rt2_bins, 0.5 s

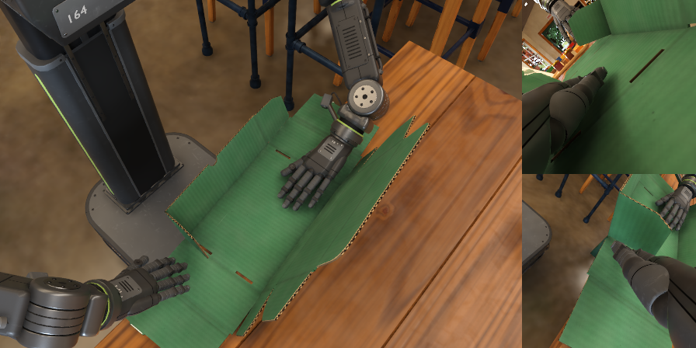R 418 -283 820, 0 -15 -99, 2 99 -15, 25, tips 46 87 62, 23 121 81, 3 129 85, -14 119 85, -34 103 71. L 463 97 744, 0 -31 -95, 2 95 -31, 25, tips 47 -87 63, 23 -121 81, 3 -129 85, -14 -122 81, -34 -105 70. Base. Camera 702 -281 1532, -36 37 -86, 74 67 -2

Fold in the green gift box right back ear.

0 222 125 116 140 128 72 175 128 128 128 128 128 128 128 128 128 128 128 128 128 128 127 128 128 128 128 128 128 222 128 128 128 128 128 128 128 128 128 128 129 129 128 128 128 128 128 128
